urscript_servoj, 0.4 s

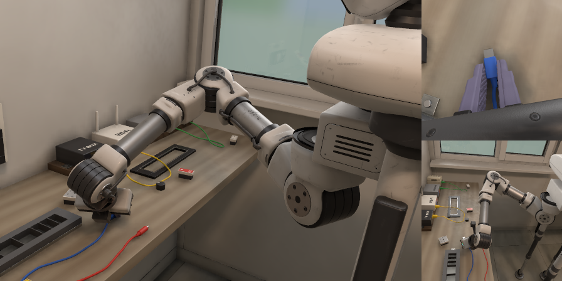R joints 27 110 -105 120 -103 106 148, 687 78 16, 37 -60 -71, -85 -53 0, 14. Torso joints 512. Base. Camera 78 659 519, 49 -80 -35, -83 -55 8
servoj([0.4633, 1.9126, -1.8367, 2.0911, -1.8033, 1.8494, 2.5866])
rq_move(222)
set_torso([0.512])
set_base([0.000, 0.000, 0.0000])

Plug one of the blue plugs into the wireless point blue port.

servoj([0.4803, 1.9414, -1.7988, 2.0767, -1.7805, 1.8474, 2.5398])
rq_move(255)
set_base([0.000, 0.000, 0.0002])
